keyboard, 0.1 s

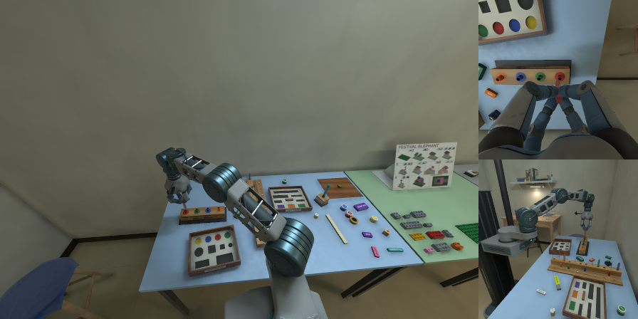R -286 652 515, 0 100 0, -76 0 65, 7, tips 0 -12 157, 14 0 157, 0 13 158, -12 0 156. Base. Camera 1570, 0 61 79, 100 0 0

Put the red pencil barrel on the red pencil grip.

> a1 f1 x7
